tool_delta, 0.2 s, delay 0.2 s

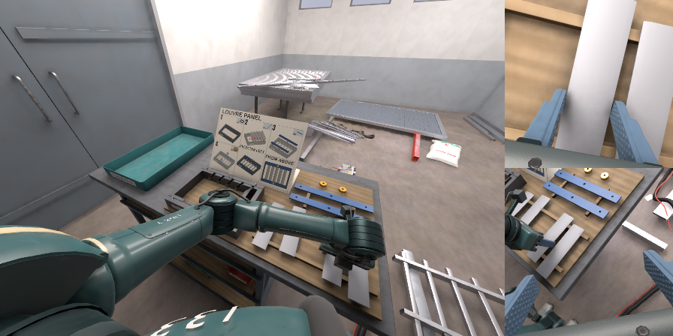R 473 251 89, -28 70 65, 93 5 36, 110. L 243 500 235, 14 95 29, 89 0 -45, 48. Base. Camera 540, 0 61 79, 100 0 0

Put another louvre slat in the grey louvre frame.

R500500500 L502500493500500500489 B500500500
